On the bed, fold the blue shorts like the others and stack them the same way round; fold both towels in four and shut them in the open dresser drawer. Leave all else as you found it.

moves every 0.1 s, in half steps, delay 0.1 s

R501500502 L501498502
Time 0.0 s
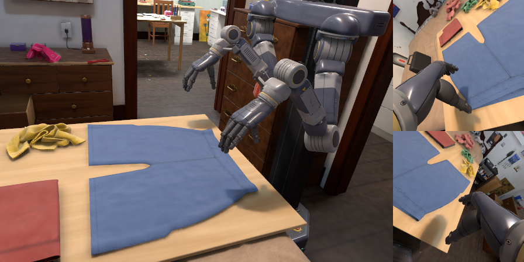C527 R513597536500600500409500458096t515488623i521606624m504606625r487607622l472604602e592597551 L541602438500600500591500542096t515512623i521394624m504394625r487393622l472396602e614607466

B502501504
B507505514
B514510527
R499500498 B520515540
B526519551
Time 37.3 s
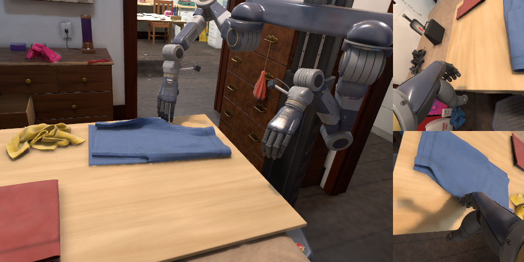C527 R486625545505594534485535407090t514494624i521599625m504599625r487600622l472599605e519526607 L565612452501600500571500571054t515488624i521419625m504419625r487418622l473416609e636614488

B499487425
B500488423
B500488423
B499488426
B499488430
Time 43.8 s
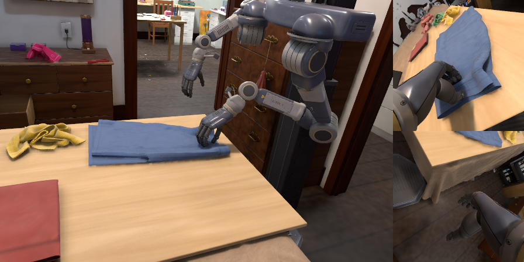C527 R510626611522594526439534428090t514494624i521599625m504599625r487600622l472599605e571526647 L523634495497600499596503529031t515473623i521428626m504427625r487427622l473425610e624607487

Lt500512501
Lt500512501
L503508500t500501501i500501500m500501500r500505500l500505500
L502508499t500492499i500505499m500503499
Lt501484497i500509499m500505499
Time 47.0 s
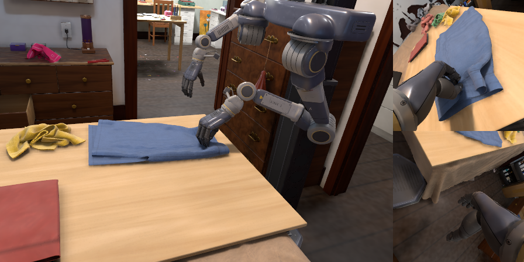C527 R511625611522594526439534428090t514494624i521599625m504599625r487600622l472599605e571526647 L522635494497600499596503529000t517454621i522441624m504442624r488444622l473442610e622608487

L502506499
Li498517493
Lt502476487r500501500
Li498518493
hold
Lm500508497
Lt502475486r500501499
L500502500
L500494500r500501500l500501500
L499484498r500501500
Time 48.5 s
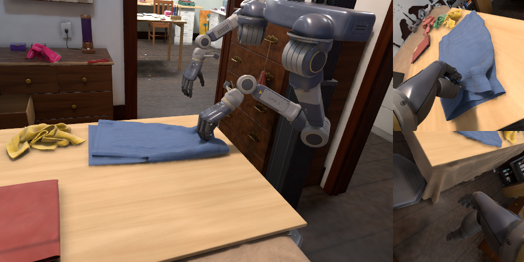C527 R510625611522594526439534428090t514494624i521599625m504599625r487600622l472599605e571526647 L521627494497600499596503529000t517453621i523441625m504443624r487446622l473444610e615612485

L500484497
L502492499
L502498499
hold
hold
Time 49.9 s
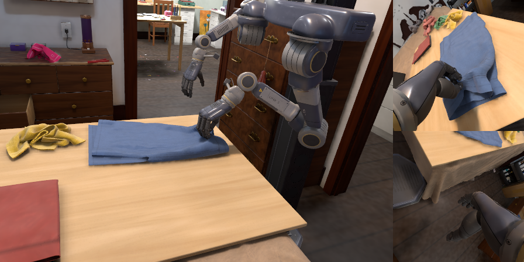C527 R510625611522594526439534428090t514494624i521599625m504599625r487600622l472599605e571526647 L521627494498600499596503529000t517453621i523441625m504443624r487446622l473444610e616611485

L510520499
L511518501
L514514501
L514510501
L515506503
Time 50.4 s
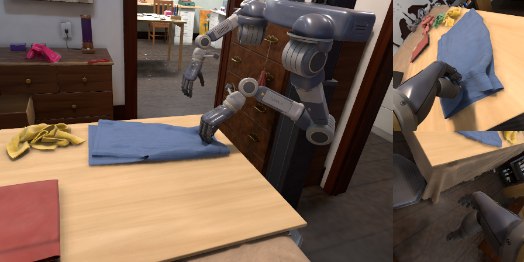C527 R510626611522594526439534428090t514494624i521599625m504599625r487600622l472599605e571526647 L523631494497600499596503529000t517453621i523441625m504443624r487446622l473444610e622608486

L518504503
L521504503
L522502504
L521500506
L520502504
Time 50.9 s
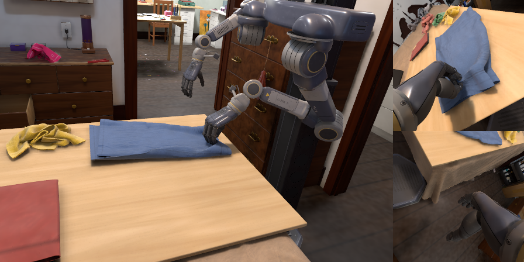C527 R510626611522594526439534428090t514494624i521599625m504599625r487600622l472599605e571526647 L528633496497600499596503529000t517453621i523441625m504443624r487446622l473444610e629603486

L520502504
L517500504
L513500502
L508500501
hold
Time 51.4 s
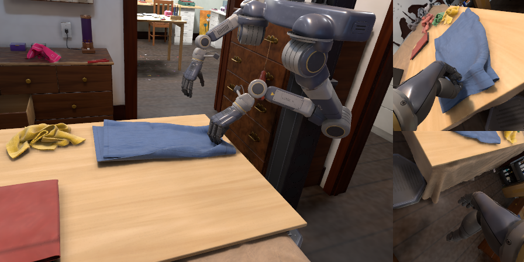C527 R510626611522594526439534428090t514494624i521599625m504599625r487600622l472599605e571526647 L532633497497600499596503529000t517453621i523441625m504443624r487446622l473444610e633600485

hold
hold
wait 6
L502500496 B499499500
L499500493 B498498500
L498500491 B497496500
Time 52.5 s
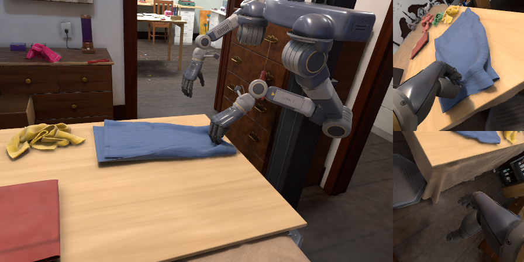C527 R511625611522594526439535428090t514494624i521599625m504599625r487600622l472599605e571526647 L532633497498600499596503529000t517453621i523441625m504443624r487446622l473444610e633600486

L498500489 B497495500
L497498484 B496494500
L494498481 B495493501
L493500480 B494491501
L493500477 B493490501
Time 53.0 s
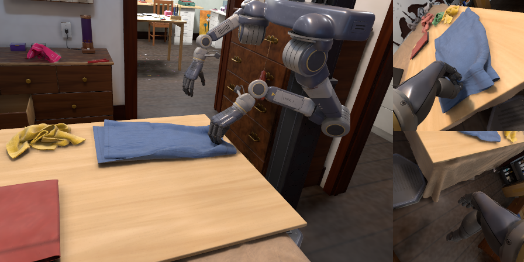C527 R512625615522594526439535428090t514494624i521599625m504599625r487600622l472599605e572526651 L532633497498600499596503529000t517453621i523441625m504443624r487446622l473444610e634601490

L493498477 B492489500
L492500475 B492489500
L491500471 B492488501
L489500469 B491488501
L489500469 B491487501
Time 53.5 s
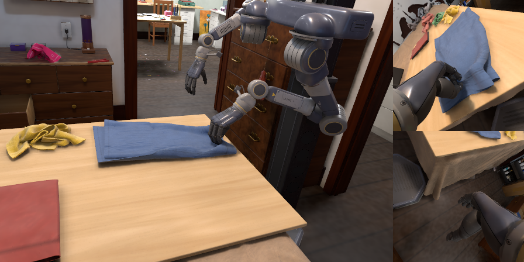C527 R515626622522594526440535428090t514494624i521599625m504599625r487600622l472599605e575526659 L532633497498600499596503529000t517453621i523441625m504443624r487446622l473444610e634603498

L491498471 B491487500
L489498469 B490487500
L489500469 B490487501
L491500471 B491487501
L491500471 B492488501
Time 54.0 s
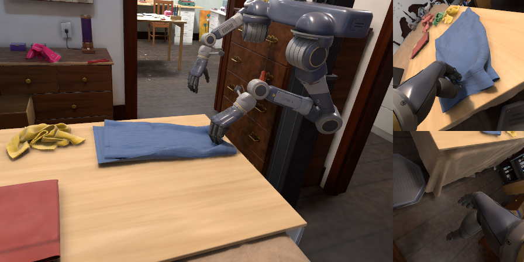C527 R518625630522594526440534428090t514494624i521599625m504599625r487600622l472599605e578526667 L533633497497600499595503530000t517453621i523441625m504443624r487446622l473444610e633606506

L491500471 B492489501
L492500472 B492489501
L492500475 B492489500
L493500477 B493490500
L494500481 B494491500
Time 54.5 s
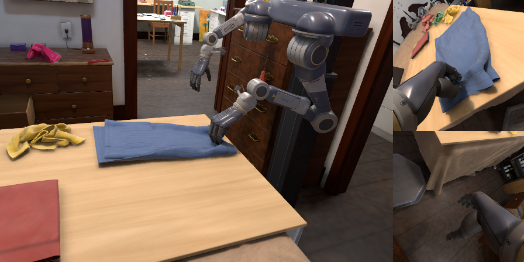C527 R521626637522594526440534428090t514494624i521599625m504599625r487600622l472599605e581526674 L533633497497600499595503530000t517453621i523441625m504443624r487446622l473444610e632609513

L496500483500502500500 B495493501
L496500483 B495494501
L497500487 B496495500
L499500490 B497496500
hold
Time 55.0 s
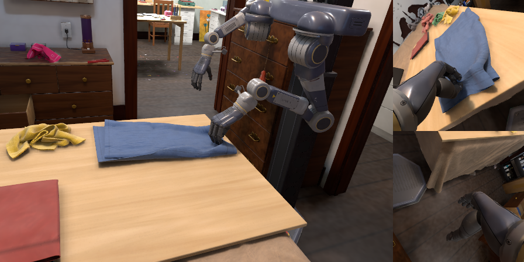C527 R522625641522594527440534428090t514494624i521599625m504599625r487600622l472599605e582526677 L533633497497600499596503529000t517453621i523441625m504443624r487446622l473444610e631611517

hold
hold
R500494487498498501500t501501500i500499500m500499500r500499500l500499500
R497492479497496503500t501502500r500497500
R496490474494494502500t500507501i500497500m500498500l500499501e489492499
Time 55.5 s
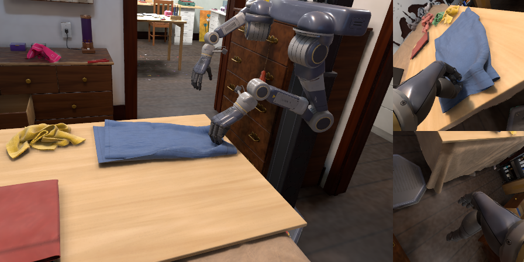C527 R522625639521594526441534427089t515495624i521598625m504599625r487600621l472598605e582526677 L533633497497600499596503529000t517453621i523441625m504443624r487446622l473444610e631611517

R496488471493492504500t500504500i500497500m500497500r500497500l500498501e487490498
R495488467493492504500t500507501i500497501m500498500r500498500
R494486463493492504500t500514501i500493501m500496500r500496500l500497502
R494486460491492505500t500502500i500499500m500499500
R495486457491492505500t500508500i500496500m500497500r500496500l500496502
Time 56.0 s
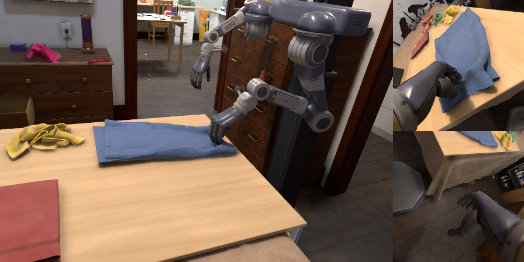C527 R520622629516597520446526420071t515508625i521591626m504595625r488594621l472595607e580527678 L533633497497600499596503529000t517453621i523441625m504443624r487446622l473444610e631610517

R495486454491490505500t500496499i500501499m500496500r500497500l500497501
R495484451490488506500t500503500i500499500m500498500r500496500l500496501
R495486451490488506500t501515499i500492500m500494500r500496500e483510502
R495486449490488506500t500502500i500496500r500495500l500498500
R494486444488488505500i500497499m500495500r500496500
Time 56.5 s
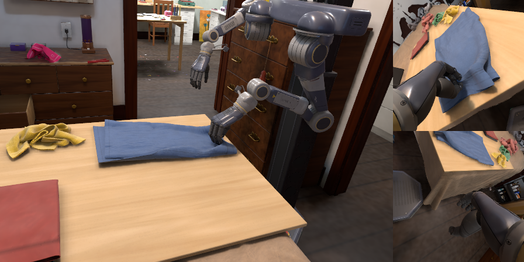C527 R518618616509599512454515413056t516516625i521586626m504588625r488588621l473586610e575530679 L533633497497600499596503529000t517453621i523441625m504443624r487446622l473444610e631611517

R493488443487488506500t499500500m500499500r500495500l499499499
R494490441487488506500t501514498i500494500m500497500l499500499
R494490439488486508500t500503499m500495500r500495500l499502499e463520500
R496490437488486508500t500499500i500494500m500495500r500496500l499504498e463522500
R498492436485486507500t499498501i500495500m500495500r500495500l499500498e465528499
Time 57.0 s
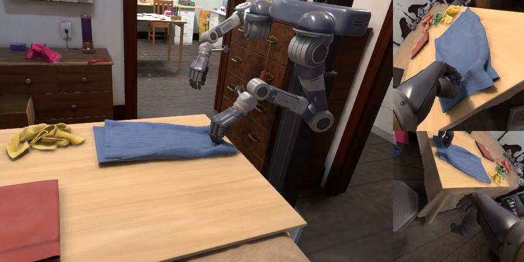C527 R515615599502600501465502406050t515517624i521580625m504583625r488581621l473582611e567536679 L533633497497600499596503529000t517453621i523441625m504443624r487446622l473444610e631611517

R496494435485486507500i500495500m500495500r500495500l499497498
R496496435487484506500t500504500i500495500m500495500r500495500
R496498435487486503500t500504500i500495500m500495500r500496500
R495500433487486503500t500504500i500495500m500495500r500495500l500496500e442530484
R494502429489486502500t500504500i500496500m500495500r500496500l500495500
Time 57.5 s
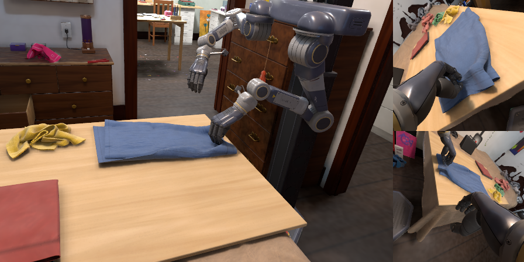C527 R513615580498599488479488403038t515521625i521572625m504575625r488573621l472578609e553545677 L533633497497600499596503529000t517453621i523441625m504443624r487446622l473444610e631610517

R495502427487486500500t500504500i500495500m500495500r500495500l500495500
R494502426487486500500t500504500m500495500l500495500
R492504427489486502500t500506499m500499500r500495500l500494500e436534466
R495506427489486502500t501517496i500492498m500496499l500495500
R497506429489488502500t500504500i500495500m500495500r500496500l500495500
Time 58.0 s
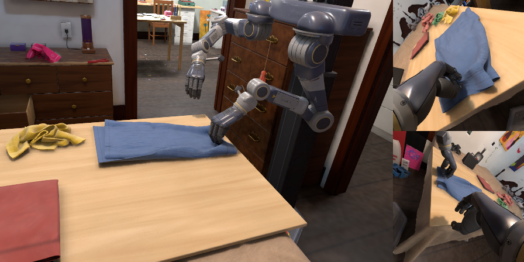C527 R511616559500597477492477403022t515531623i521566625m504569625r488566621l472569609e534555668 L533633497497600499596503529000t517453621i523441625m504443624r487446622l473444610e631611517

R496506432489488502500t500500501r500497500
R499508435490486501500t499498502i500498501m500496501r500496500l500496500e460542460
R502508438490486501500t500499500i500499500m500499500e465542456
R501508441489488502500t501510497i500494498m500497499r500496500l500496500e472540458
R505508445490490501500t500503500i500497500m500496500e479542460
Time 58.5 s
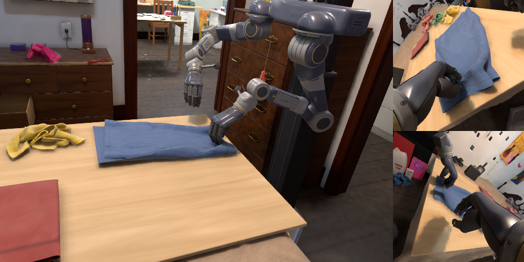C527 R510618541503595468504468405013t515534624i521560625m504563625r488561622l472563609e524566656 L533633497497600499596503529000t517453621i523441625m504443624r487446622l473444610e631610517

R509510450490490501500t500505499i500498500m500498500r500496500l500496500e484540463
R509510455490490501500t501513495i499494498m500496498e488538465
R510510460490490501500t500501501i500497501m500495500r500497500l500497500e492536467
R513510463492490499500t500502500i500498500m500498500
R514510467493492501500t499493503i501501501m500500501
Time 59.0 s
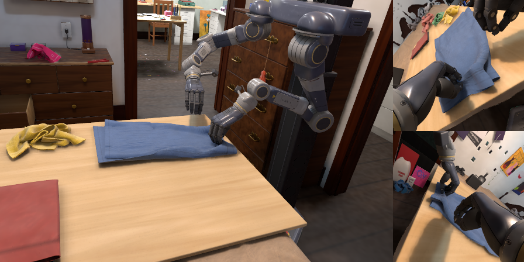C527 R513621529507591460514460410001t515541623i521556625m504557625r488556622l472559609e521577647 L533633497497600499596503529000t517453621i523441625m504443624r487446622l473444610e631610517

R512514471496496501500t500503499i500497499m500499500
R513518475t501514495i499491497m500496498
R514522477t500501500i500499500m500499500
R511524480t501500500i501500500
R510522484t500496501i500501500m500502501
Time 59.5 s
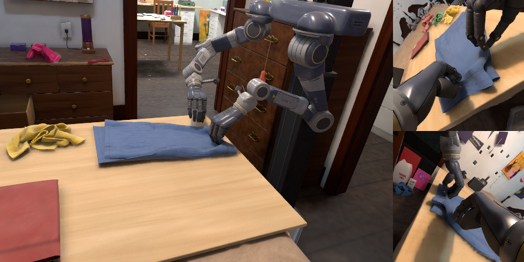C527 R516627521508591459515458411000t515542623i521554625m504556625r488556622l472558609e519582641 L533633497497600499596503529000t517453621i523441625m504443624r487446622l473444610e631610517

R509518487t500496502i500501501m500500501
R506510492
Rt500498501m500499500
hold
hold
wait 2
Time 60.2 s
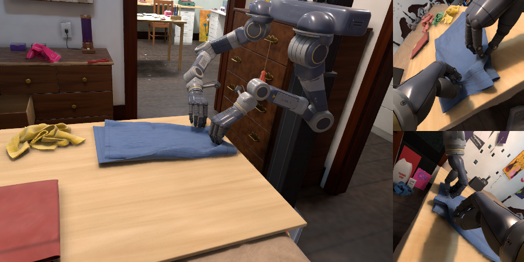C527 R517630520507591459515458411002t515538624i521555626m504556625r488556622l472558609e520583639 L533633497497600499596503529000t517453621i523441625m504443624r487446622l473444610e631610517

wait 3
R504502499
R509504498
R516506497
R517508496
R516508494
R515506493
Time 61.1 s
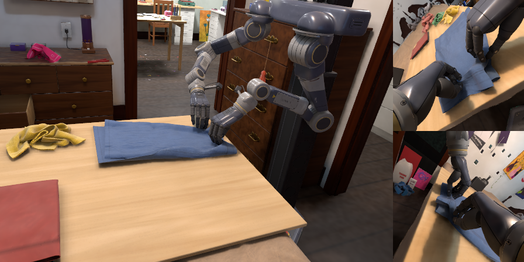C527 R519631519507591459515458411002t515538624i521555626m504556625r488556622l472558609e520584638 L533633497497600499596503529000t517453621i523441625m504443624r487446622l473444610e631610517

R512504492
R508504493
R505502496
R503500497
hold
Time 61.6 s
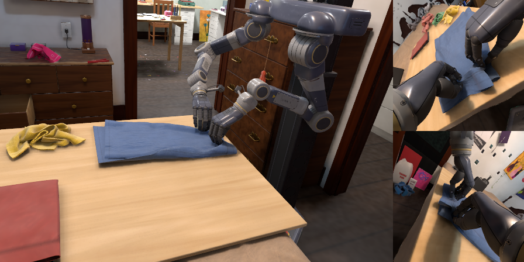C527 R521633517508591459515458411002t515538624i521555626m504556625r488556622l472558609e519584637 L533633497497600499596503529000t517453621i523441625m504443624r487446622l473444610e631610517

Ri500501499
R502500499
Ri500501500
hold
R503502500
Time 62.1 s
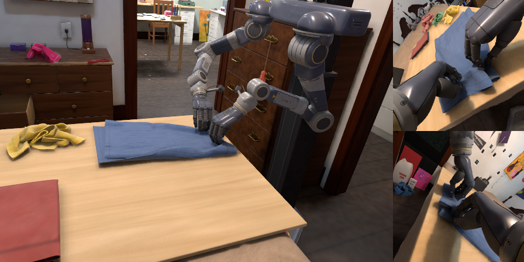C527 R521633517507591459515458411002t515538624i521555625m504556625r488556622l472558609e519585637 L533633497497600499596503529000t517453621i523441625m504443624r487446622l473444610e631610517

hold
hold
hold
R506498500 L506500500
R511498504 L510500502
R512500505 L512498505
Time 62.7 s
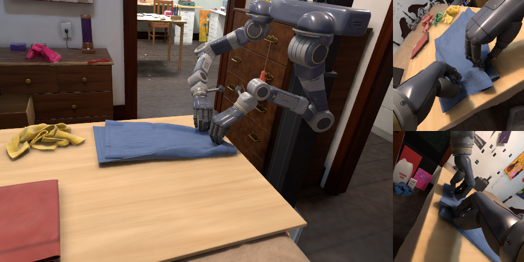C527 R522633517508591459515458411002t515538624i521555625m504556625r488556622l472558609e519585637 L534633497497600499596503529000t517453621i523441625m504443624r487446622l473444610e632610517

R515500505 L514498504i497519492
R517500507 L515500505
R517498507 L515500505
R517498507 L515498505m501509496
R519500507 L517498507
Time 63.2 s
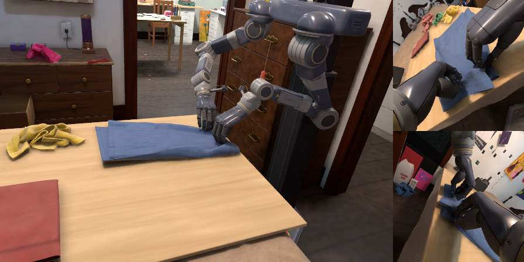C527 R526633519507591459515458411002t515538624i521555625m504556625r488556622l472558609e520584639 L537633498497600499596503529000t517453621i524442625m504443625r487446622l473444610e636607519

R519498507i500501501 L517498507
R519498507 L518498506
R519500507e497492505 L518500506
R519500507e497490505 L518500506
R519500507e498492504 L517498507
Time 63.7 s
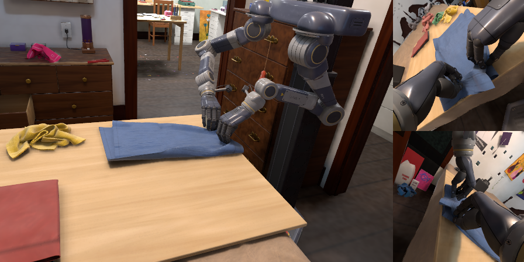C527 R530633521507591459515458411003t515538624i521556626m504556625r488556622l472558609e520582640 L541633500497600499596503529000t517453621i524442625m505443625r487446622l473444610e641604520

R519498507i500500499e500494506 L517498507
R517500507e500494506 L517500507
R517498507e498494504 L515500505
R517500507e500496503 L514500504
R515500505 L514498504
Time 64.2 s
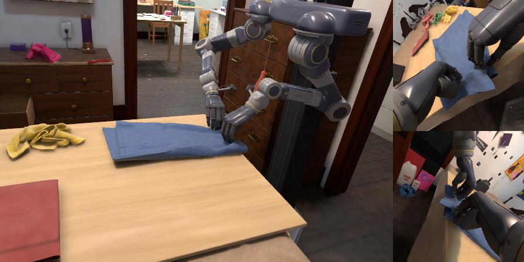C527 R535633523507591459515458411003t515538624i521556625m504556625r488556622l472558609e519580642 L545633501497600499596503529000t517453621i524442625m505443625r487446622l473444610e647598522

R514498504 L512498505
R511500504 L511500504
R507500502
hold
hold
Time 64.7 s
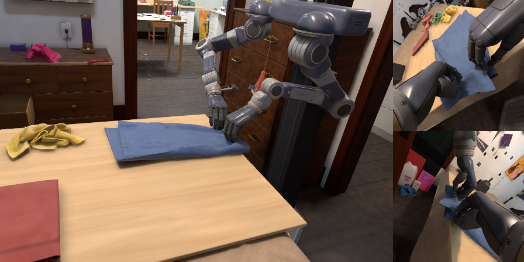C527 R537633524507591459515458411003t515538624i521556625m504556625r488556622l472558609e520581643 L547633502497600499596503529000t517453621i524442625m505443625r487446622l473444610e649596522

hold
Ri500500501
L504498502
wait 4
Ri500500499
hold
R501498502t500498500i500502500m500502500r500502500l501502500 L504500502
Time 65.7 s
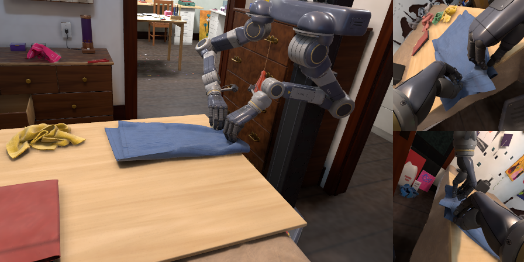C527 R537633524507591459515458411002t515538624i521555625m504556625r488556622l472558609e520580643 L547632502497600499596503529000t517453621i524442625m505443625r487446622l473444610e649596522

R501492504 L511500504
R499486508t500497500i500503500m500503500r500503500l500503500 L517500507
R498484510 L517498507
R496484511t500496500i500504500m500503500r500504500l500503500 L515498505
R495486512r500503500 L511500504
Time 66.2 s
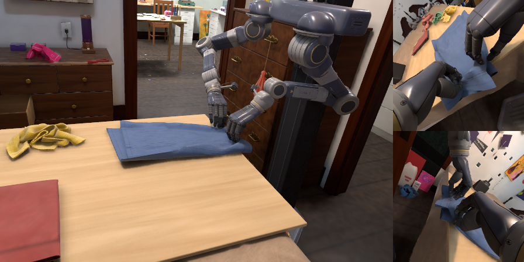C527 R536630526507591459515458411010t515535624i521559625m504559625r488560622l472562609e520578645 L550632504497600499596503529000t517453621i524442625m505443625r487446622l473444610e653591523

R495488515500502500500t500495500i500504500m500504500r500504500l500504500 L510500502t501480490i496516494m500508497
R493490517501508502500i500503500 Lt500487495i496512496m500505498
R494494518503516500500t500496500i500504500m500504500r500504500l500504500e520500523 Lt500490496i496511496
R496494520502522499500l500503500 Lt500496498i498508497m500503498r500499500l500498500
R493494519500526500500t501496500i500504500m500504500r500504500l500504500 Lt499509502i499501499m500498500r500494500l500494500
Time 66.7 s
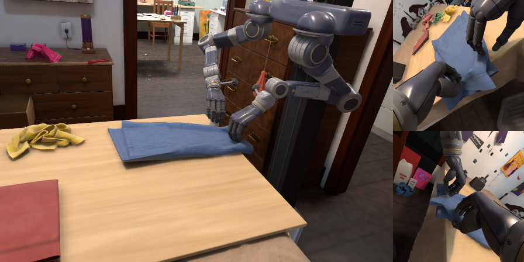C527 R534628531503591459505459409021t514529624i521565625m504565625r488566622l472567609e527579652 L551632504497600499596503529000t516453621i522441626m504442625r487446622l473444610e654590523

R489494520501528502500 Lt499515503i499498500m500496500r500492499l499492500
R486496520503530500500t500496500i500504500m500505500r500504500l500504500 Lt499516503i499496500m500495500r500492499l500492500
R484496522503530500500t500497500i500503500m500503500 L500498500t500512502i500494500m500495500r500494500l500494500
R483496520503528500500t500496500i500504500m500504500r500504500l500504500 Li500495500m500496500r500495500l500495500
R481496521503528500500i500503500l500503500 L502496499t500504500i500496500m500496500r500496500l500496500
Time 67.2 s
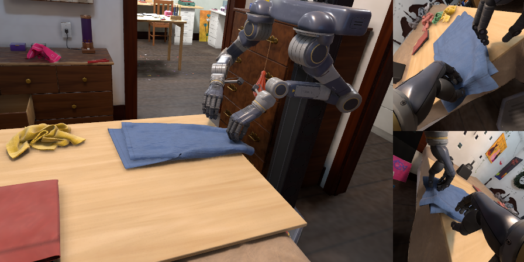C527 R530627536493592461482460410031t515524624i521570625m504570625r488570622l472572609e549593656 L551632504497600499596503529020t515471625i521436625m504436625r487436621l472434610e654590523

R481498521503528500500t500496500i500504500m500504500r500504500l500504500 Lt500504499i500496500m500496500r500496500l500496500
R480498523502526499500 Lm500496500r500496500l500496500
R480498523500526500500t500496500i500504500m500504500r500504500l500504500e547512496 L500498500t500504500i500496500m500496500r500496500l500496500
R480498523501526502500e536508498 L500496500t500504500i500497500m500496500r500496500l500496500
R479498521503524500500t500496500i500503500m500503500r500503500l500504500e524504497 L499494498t500505500i500495500m500495500r500495500l500495500
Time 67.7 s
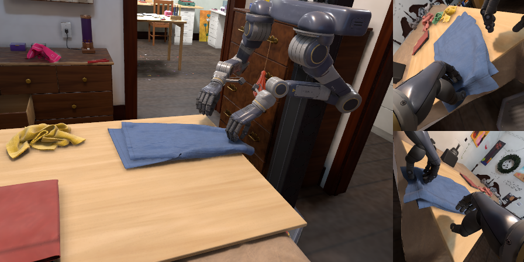C527 R523626543482592465457461419042t515519624i521576625m504576625r488576622l472578609e569600655 L551632504497600499596503529032t515477624i521429625m504429625r487429621l472427610e654590523

R479498521502522499500i500502500m500502500r500502500e517502498 L499492498
R479498521502522499500t500497500i500503500m500503500r500503500l500503500e516500500 L497490497t500505500i500495500m500495500r500496500l500495499
R480500520503520500500e510500499 L497490497m500497500r500497500
R485500516501518502500e506500500 L499492498l500498500
R491500508t500499500e501500502 L499494498
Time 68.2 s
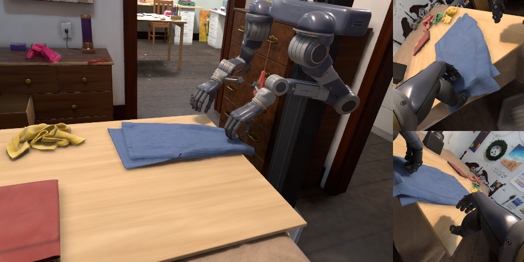C527 R517626549476593471441462428049t515515624i521579625m504579625r488580622l472582609e573600655 L550629504497600499596503529044t515483624i521423625m504423625r487423621l472420609e653592523

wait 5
R502500499
hold
hold
hold
R502494499e502494499 L501494502e501492502
R502480499e502480499 L501480502e501478502
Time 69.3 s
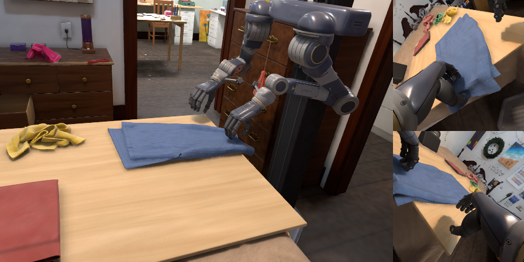C527 R517626549476593471441462429050t515515624i521579625m504579625r488580622l472582609e572600655 L550629503497600499596503529045t515483624i521423625m504423625r487423621l472421609e652592523

R503462500e500466500 L502464499e500466500
R501452502e497460500 L502452499e497464500
R500452500e496460498 L500452500e497464500
R502456499e496460498 L500456500e497462500
R502460499e499460498 L502460499e500460500
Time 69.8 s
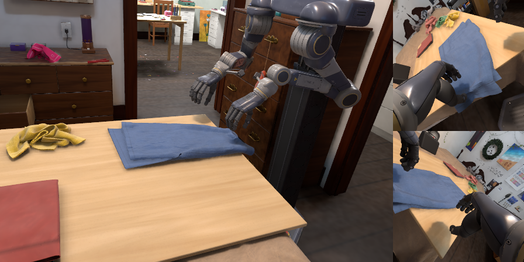C527 R517615549476593471441462429050t515515624i521579625m504579625r488580622l472582609e572590655 L550618504497600499596503529045t515483624i521423625m504423625r487423621l472421609e652582523

R500466500e502460499 L502466499e503458500
R500478500e504464499 L502478499e503458500
hold
hold
hold
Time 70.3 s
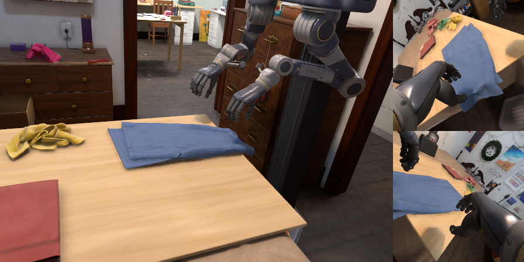C527 R517609549476593471441462429050t515515624i521579625m504579625r488580622l472582609e573583655 L550612503497600499596503529045t515483624i521423625m504423625r487423621l472421609e652575523

hold
hold
B497501502
B488506507
B476514514
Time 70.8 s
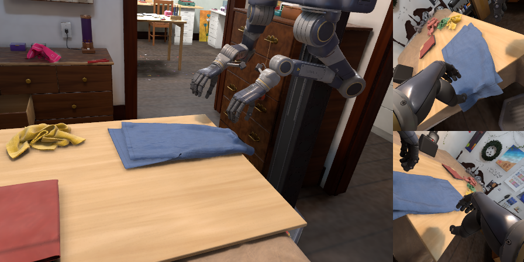C527 R517609549476593471441462428050t515515624i521579625m504579625r488580622l472582609e573583655 L551612503498600499595502530045t515483624i521423625m504423625r487423621l472421609e653575523

B464521521
R513494494 B455525526
B451527528
B452526528
B456524525
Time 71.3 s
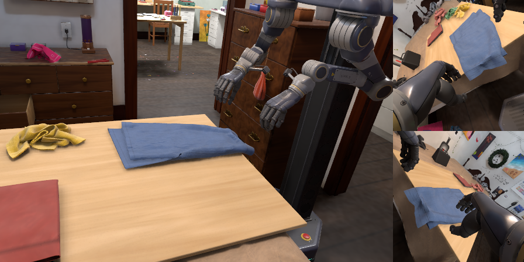C527 R548608532479593469449462423050t515515624i521579625m504579625r488580622l472582609e591583644 L586611491497600499592503539045t515483624i521423625m504423625r487423621l472421609e685574521

B464519521
B476513514
B490506507
hold
hold
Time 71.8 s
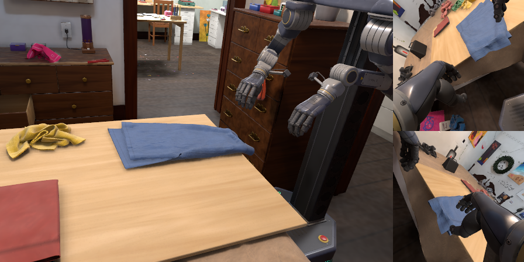C527 R561608527480593468453462421050t515515624i521579625m504579625r488580622l472582609e600583640 L601611486497600499590503543045t515483624i521423625m504423625r487423621l472421609e698575521

hold
hold
hold
hold
hold
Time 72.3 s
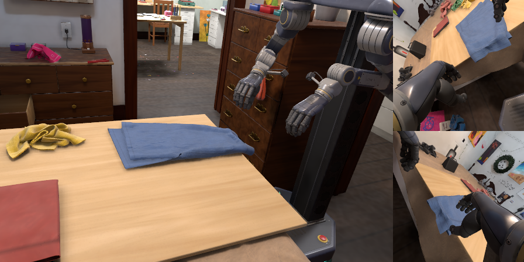C527 R560608527480593468452462421050t515515624i521579625m504579625r488580622l472582609e600583640 L601611487497600499590503543045t515483624i521423625m504423625r487423621l472421609e698575521

hold
B502498500
B511492498
B523483496
B531477495
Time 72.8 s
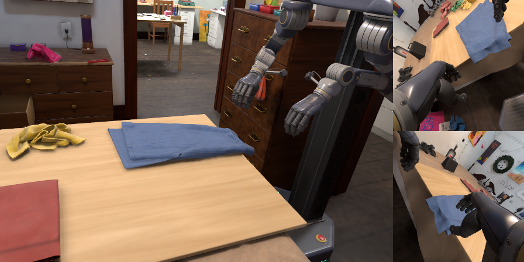C527 R558608528479592468452462421050t515515624i521579625m504579625r488580622l472582609e598583640 L598611487497600499590503543045t515483624i521423625m504423625r487423621l472421609e696575522

B530477496
B521484497
hold
B500500500
B499501500
